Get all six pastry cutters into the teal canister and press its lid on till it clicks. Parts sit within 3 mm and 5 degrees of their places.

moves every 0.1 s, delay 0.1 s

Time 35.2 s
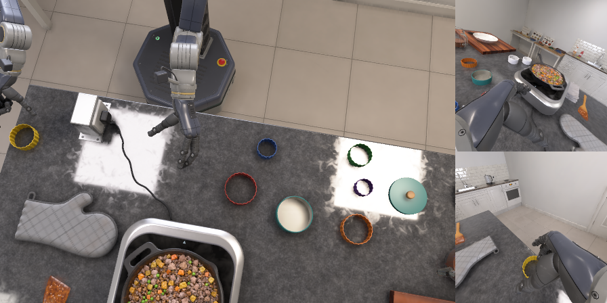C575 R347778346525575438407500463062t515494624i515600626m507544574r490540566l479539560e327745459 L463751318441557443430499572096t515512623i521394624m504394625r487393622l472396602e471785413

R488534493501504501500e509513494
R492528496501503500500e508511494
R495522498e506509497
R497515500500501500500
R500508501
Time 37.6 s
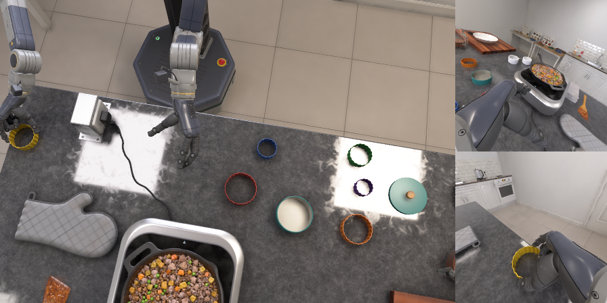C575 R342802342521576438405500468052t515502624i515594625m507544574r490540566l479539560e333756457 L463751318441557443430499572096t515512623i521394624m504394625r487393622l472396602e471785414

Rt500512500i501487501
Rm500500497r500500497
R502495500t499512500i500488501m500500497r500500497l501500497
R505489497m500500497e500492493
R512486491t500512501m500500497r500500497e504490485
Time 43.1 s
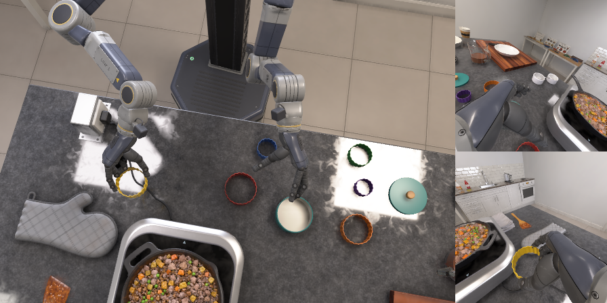C575 R443761297528576441410500457050t515503625i515593626m507545563r490542556l478541551e400736401 L537751295448557437422499563096t515512623i521394624m504394625r487393622l472396602e529785392

B507563519
B507560518
B507556517
B507552515
B506546513
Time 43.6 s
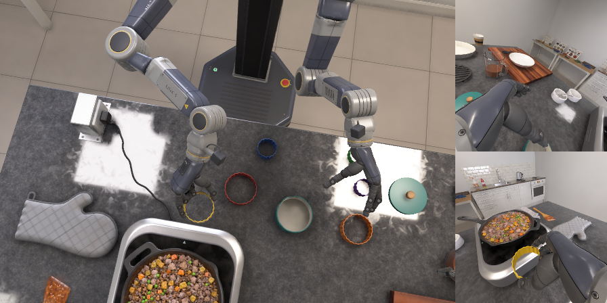C575 R488761282532576443413499451050t514503625i515593626m507545563r490542556l478541551e437736381 L581751286453557433418499557096t515512623i521394624m504394625r487393622l472396602e567785382

B505540512
B504534510
B504527508
B503518506
B501510503
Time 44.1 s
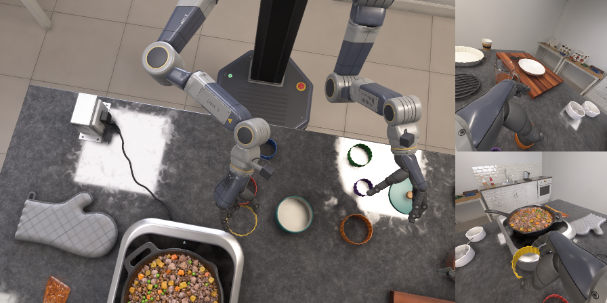C575 R513761274534576445415499447050t514503625i515593626m507545563r490542556l478541551e461736371 L607751282455557431416499554096t515512623i521394624m504394625r487393622l472396602e590785377

hold
hold
hold
hold
hold
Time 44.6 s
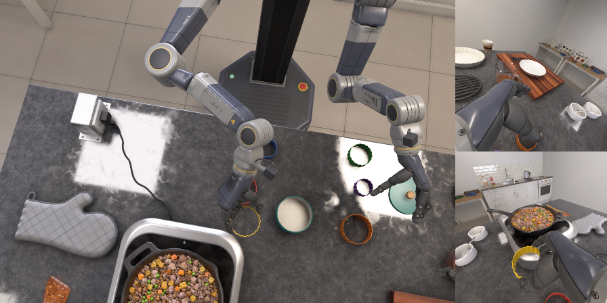C575 R514761274534576445415500447050t514503625i515593626m507545563r490542556l478541551e463736370 L607750282456557431416500554096t515512623i521394624m504394625r487393622l472396602e593785376

hold
hold
hold
hold
Li499500500m500504500
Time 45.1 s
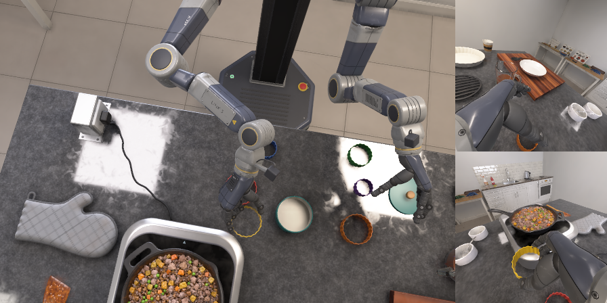C575 R514761274534576445415500447050t514503625i515593626m507545563r490542556l478541551e464736370 L608751282456557431416499554096t515512623i521394624m504394625r487393622l472396602e593785376

Li498500500m500524497r500516501l500505502
Li496500500m501551480r500544493l502529507
Li495500500m502556456r502563465l506558492
Lm502536456r503550448l507559464
Lm501514472r502522456l505535455
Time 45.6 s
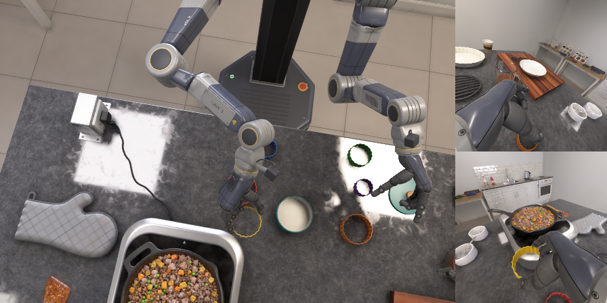C575 R514762274534576445415500447050t514503625i515593626m507545563r490542556l478541551e464736370 L608751282456557431416499554074t515512623i517395624m505451595r488449603l475440605e593785376

Lr501504479l501508466
Rt502511501 Lm500501495l500500486
L500500501r500500498l501500495
R495501506 L496506502500501500500r500500496l501500497
R488503512 L490513503501502499500r500499496
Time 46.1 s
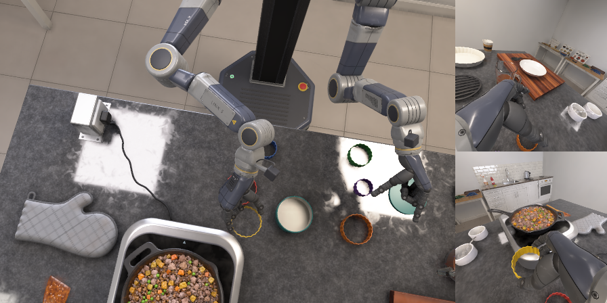C575 R514762274534576445415500447051t516503625i515593626m507545563r490542556l478541551e463736370 L607752282455558432416499554071t515512623i515396624m506456575r490460569l479461561e593785377

R478505519t500512500 L479517506501504498500r500500498l500500499
R471506524e471509520 L469518508501505498500r500500499
R466509527e468510525 L461519509502507497500
R465511529e468512529 L456518510502508497500
R465513530e469512532 L455517510503508497500
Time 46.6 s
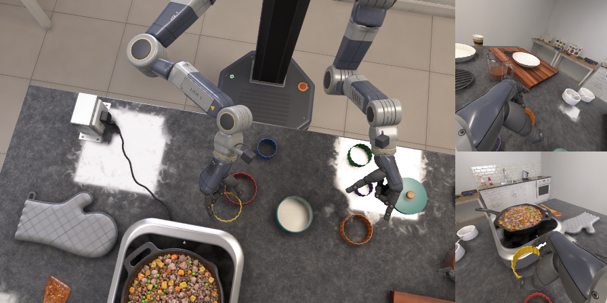C575 R499766285534576444415499447050t516503625i515593626m507545563r490542556l478541551e450740379 L592762285451561438422501562071t515512623i515396624m506456575r490460566l479461560e591790385

R465514530e471512535 L454515510503509496500
R465516529e475514537 L454515510503509496500
R466518529e478514539 L455515511503509497500
R468521528e481514540 L454514511503509497500
R469524526e485515541 L454514510503509497500
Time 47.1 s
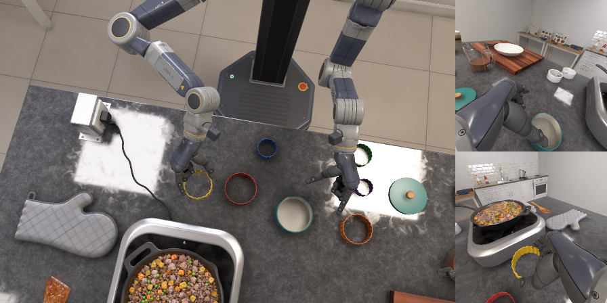C575 R480775301534576444415499447050t515503625i515593626m507545563r490542556l478541551e435748400 L566771291446568450433502574071t515512623i515396624m506456575r490460566l479461560e588792391

R474527522e491515536 L454514510503509497500
R480528518e495514530 L455514510503509497500
R487525512t499511500i501488501 L456515509503508497500
R493521507 L455516509502509497500
R497515504 L455516510502509497500
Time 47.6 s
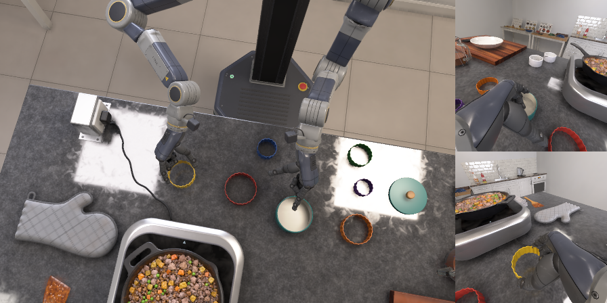C575 R468791311534576445415500447051t515503625i515593626m507545563r490542556l478541551e430757419 L537781297444575465448502586071t515512623i515396624m506456575r490460566l479461560e583792392

R500509502 L457517510503508497500
R501503501 L461518509502508497500
L466519508502507497500
L474519507502505498500
L484517504501503499500
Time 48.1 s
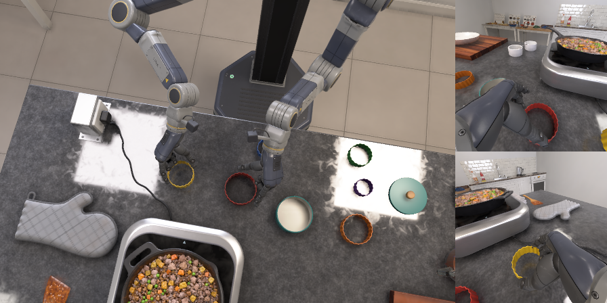C575 R467793311534576445415500447051t514503625i515593626m507545563r490542556l478541551e431759420 L517790301444579475460500592071t515512623i515396624m506456575r490460566l479461560e579791391

L493513503
L498508502
Rt501512500
L501500501500501500500
hold
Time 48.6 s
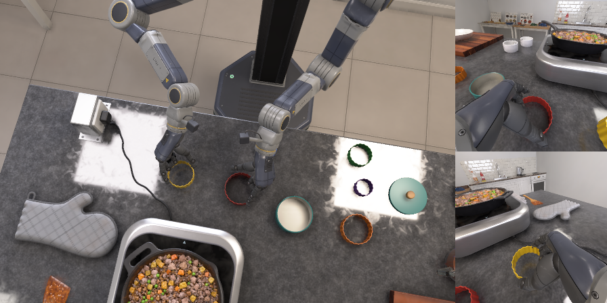C575 R467793311534576445415500447050t514503625i515593626m507545563r490542556l478541551e431759420 L513796302444580477462500592071t515512623i515396624m506456575r490460566l479461560e578791392

hold
hold
hold
R502499501 L502499500
Rt502511501 L503499500
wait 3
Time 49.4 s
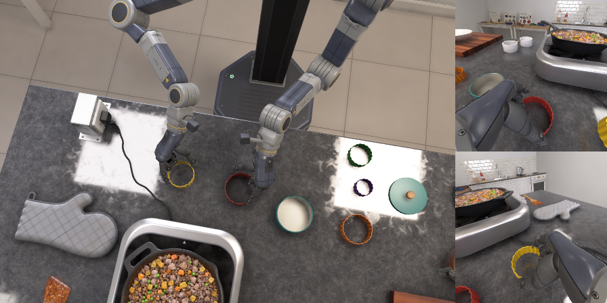C575 R468793311534576445415500447050t515503625i515593626m507545563r490542556l478541551e431759420 L514796301444580477462500593071t515512623i515396624m506456575r490460566l479461560e578791392

L500506500
L500513500
L500514500
L501510500
L501505501
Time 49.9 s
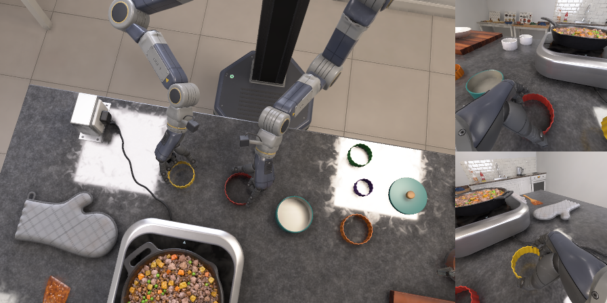C575 R468793311534576445415500447051t516503625i515593626m507545563r490542556l478541551e431759420 L513801301444580477462500593071t515512623i515396624m506456575r490460566l479461560e579792393

hold
L501500501
hold
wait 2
Lt500492501i500505501
Lt500489501
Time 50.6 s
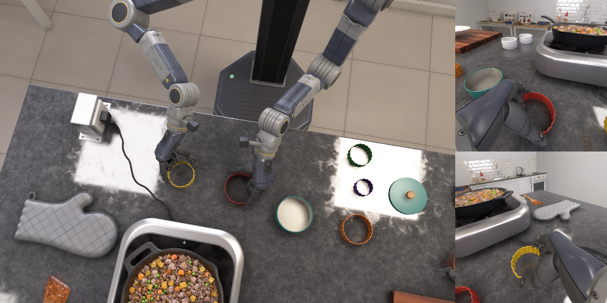C575 R468793311534576445415500447051t516503625i515593626m507545563r490542556l478541551e431759420 L513802301444580477462500593069t515511623i515397625m506456575r490460566l479461560e579792394

L503494500t500494502i500503501
L506486499t500494502i500507501m500500498r500500499l500500499
L514478494500499501500t500489503i500512502m500500497r500500497l500500497
L524473489t501485503i500514503m500500497l501500497
L533473485m500500497r500500497
